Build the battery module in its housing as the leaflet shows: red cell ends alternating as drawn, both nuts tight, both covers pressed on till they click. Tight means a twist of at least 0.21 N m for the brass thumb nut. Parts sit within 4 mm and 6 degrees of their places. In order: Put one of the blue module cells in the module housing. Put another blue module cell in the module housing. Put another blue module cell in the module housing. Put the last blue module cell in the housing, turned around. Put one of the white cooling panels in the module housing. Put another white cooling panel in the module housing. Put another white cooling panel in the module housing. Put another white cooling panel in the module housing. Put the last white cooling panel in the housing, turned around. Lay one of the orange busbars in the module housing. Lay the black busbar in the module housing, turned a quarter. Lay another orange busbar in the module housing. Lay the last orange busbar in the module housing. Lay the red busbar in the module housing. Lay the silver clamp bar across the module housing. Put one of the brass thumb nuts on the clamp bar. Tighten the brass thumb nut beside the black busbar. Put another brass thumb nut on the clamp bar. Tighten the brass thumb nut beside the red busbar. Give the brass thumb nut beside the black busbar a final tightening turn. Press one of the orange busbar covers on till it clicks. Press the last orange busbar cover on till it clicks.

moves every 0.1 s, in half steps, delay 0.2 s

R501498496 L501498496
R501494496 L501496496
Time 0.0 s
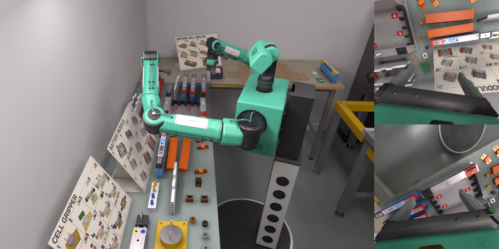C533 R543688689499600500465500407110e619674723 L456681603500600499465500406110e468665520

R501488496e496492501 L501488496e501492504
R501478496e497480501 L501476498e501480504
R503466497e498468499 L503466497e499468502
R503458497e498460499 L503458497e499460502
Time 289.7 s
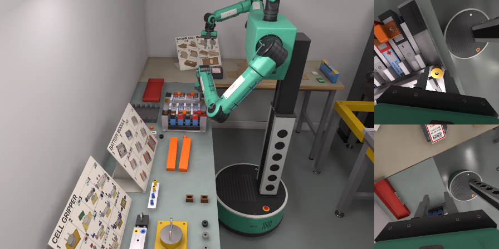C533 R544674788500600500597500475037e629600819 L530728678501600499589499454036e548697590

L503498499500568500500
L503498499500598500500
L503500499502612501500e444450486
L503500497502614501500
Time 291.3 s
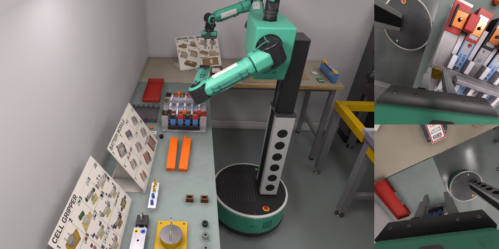C533 R544674788500600500597500475037e629599819 L530729678500600500400500495025e519663586

L504498495499612502500
L504498495499612502500e479452514
L504498495501614503500
L504498495501612503500
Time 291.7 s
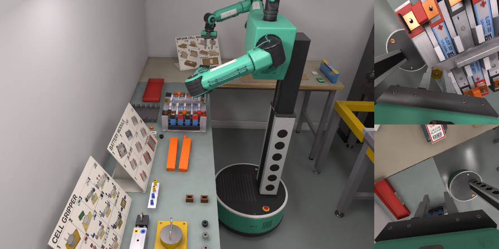C533 R544674788500600500597500475037e629599819 L530729678501600500436500577025e513652589

L504498495499614502500
L504498495500614500500
L504498495500614500500
L504498495500612500500e489460520
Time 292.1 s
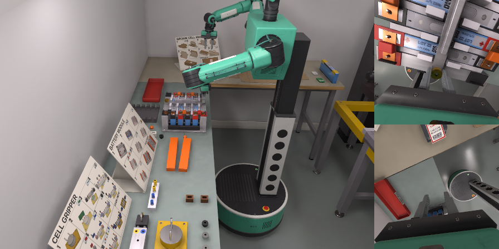C533 R544674788500600500597500475037e629600819 L530729678500600500514500599025e510643593

L504498493502614501500
L504498493502612501500
L504498493500598500500
L504498493500576500500
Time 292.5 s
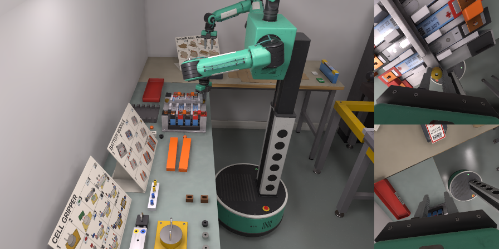C533 R544674788500600500597500475037e629600819 L530729679500600500582500557025e509635596

L504498493500544500500
hold
hold
hold
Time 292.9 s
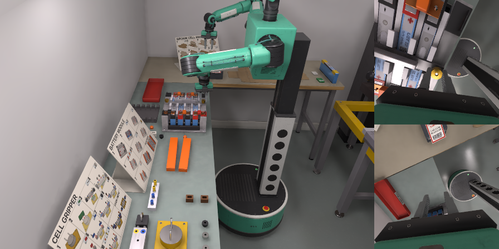C533 R544674788500600500597500475037e629600819 L530729679501600500599499514025e508633597

L503498497500500500500
hold
hold
hold
L504498495500484500514
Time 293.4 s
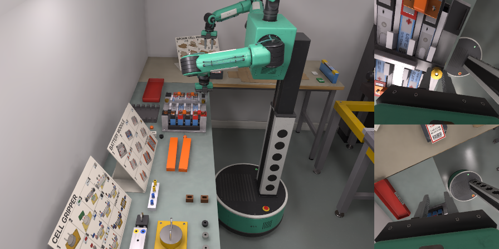C533 R544674788500600500597500475037e629600819 L530729679500600500599500513025e508633598

L504498495500464500511
L503498497500434500500
L503498499500408500500
L501498498500396500500
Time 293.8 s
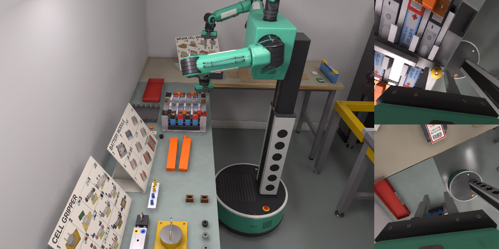C533 R544674788500600500597500475037e629600819 L530728678501600500592499538036e509635596

L502498501500394500500e508530490
L502498501500394500500
L501500498498394499500
L501500496500394500500
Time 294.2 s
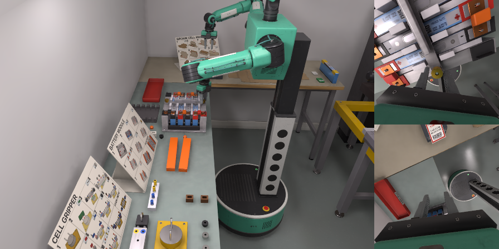C533 R544674788500600500597500475037e629599819 L530728678500600500548500588036e510640594

L503498499500394500500
L503498499500394500500
L501498498500394500500e513536492
L501498498499394502500
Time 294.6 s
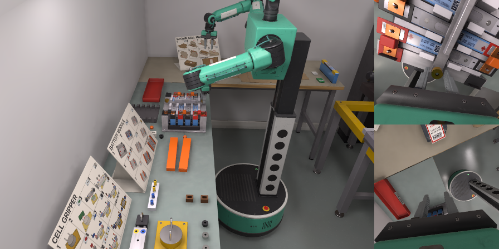C533 R544674788500600500597500475037e629599819 L530728678500600500464500593036e513650590

L503498499500396500500
L503500497500396500500
L501500496500394500500e519538494
L501498498500394500500
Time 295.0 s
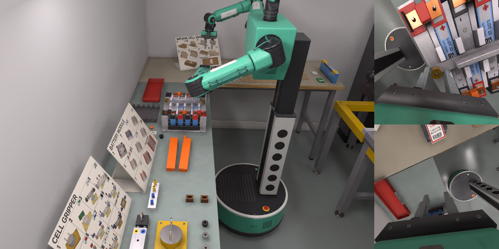C533 R544674788500600500597500475037e629600819 L530728678500600500413500550036e515656588

L501498498500396500500
L503500499500408500500
L503498499500430500482
L503498499500474500500
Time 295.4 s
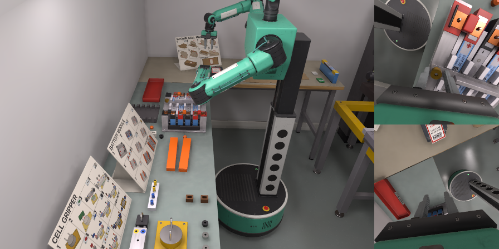C533 R544674788500600500597500475037e629600819 L530729678500600500405500469036e521667586

L501498498500518500500
L501498498500562500500e479468506
L501498498499592502500
L501498498501606503500
